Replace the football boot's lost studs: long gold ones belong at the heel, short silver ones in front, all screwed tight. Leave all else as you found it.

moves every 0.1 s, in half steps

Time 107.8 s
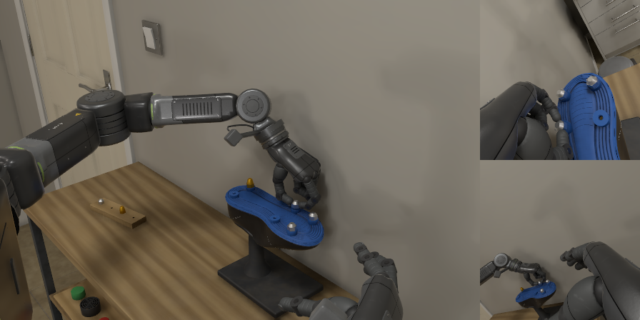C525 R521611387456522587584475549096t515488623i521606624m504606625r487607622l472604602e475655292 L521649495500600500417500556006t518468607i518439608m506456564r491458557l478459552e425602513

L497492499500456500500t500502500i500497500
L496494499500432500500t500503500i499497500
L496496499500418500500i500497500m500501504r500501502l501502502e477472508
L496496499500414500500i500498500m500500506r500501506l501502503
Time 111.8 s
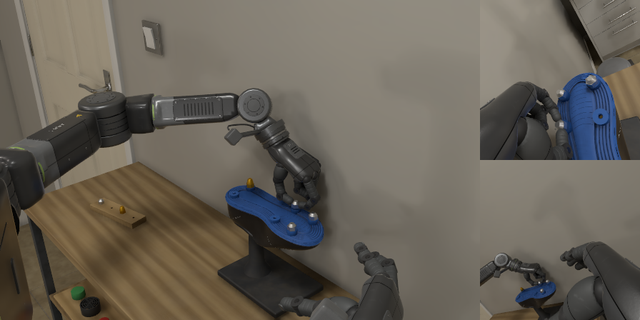C525 R521611387456522587584475549096t515488623i521606624m504606625r487607622l472604602e475655292 L521649495500600500419500559004t518467606i519440607m506455564r490458557l479459552e426603513

hold
Lt500498499m500500501r500500501
L499498498500498500500t500499499i500502499
L499498498500494500500t500501500i500499500m500500499r500500499
L497494499502486499500m500500499r500500499
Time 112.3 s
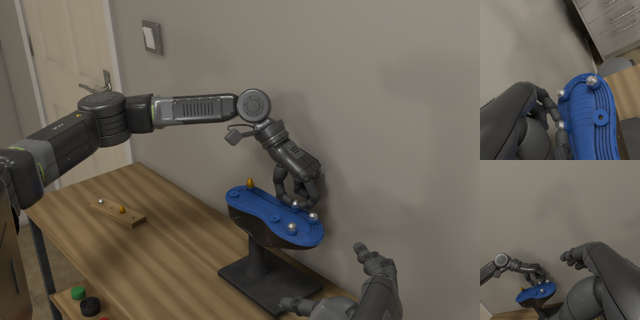C525 R521611387456522587584475549096t515488623i521606624m504606625r487607622l472604602e475655292 L521649495500600500418500557005t518468606i519439607m506455564r490458557l479459552e426603513

L497492499502472499500t500502500i500498500
L497492499500450500500t500503500i500498500e476476509
L496494501500428500500t500503500i500497500e476472509
L496496499500418500500i499497500m500501504r500501502l500501502
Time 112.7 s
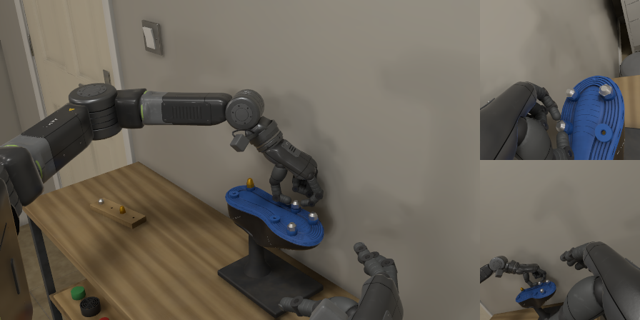C525 R521611387456522587584475549096t515488623i521606624m504606625r487607622l472604602e475655292 L520648495499600500403499522010t518471606i519437607m506455564r490458557l479459552e422599514

L496498499500414500500m500500506r500501504l500501504
Re498500501 L497496497501414497500m500500506l500501503e508494497
L497498499502406499500m500500506r500503504l501502503
L497498499500398500500r500501505l501502503
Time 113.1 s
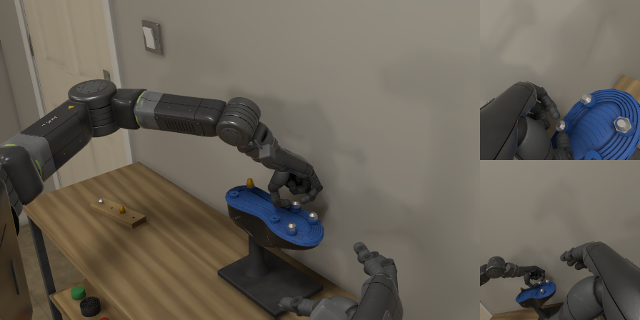C525 R521611387456522587584475549096t515488623i521606624m504606625r487607622l472604602e475655292 L520648495500600500408499461011t518471606i518435607m506456572r490460562l479461556e422597514

L497500499500394500500m500501503
L497502497502394499500m500500502r500499503
L497502497503394501500l500500501e583488453
L496502495501396502500e583482447
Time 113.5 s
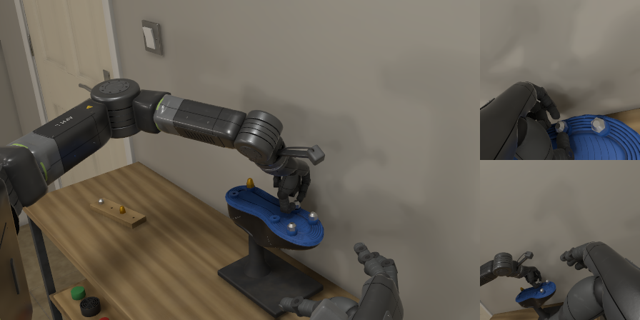C525 R521611387456522587584475549096t515488623i521606624m504606625r487607622l472604602e475655292 L520649495500600500457500410011t518471606i518435607m506456574r490460566l479462558e435596508

L496498495501408502500l500499501
L495498498501428502500
L495500498501458502500l500499501
hold
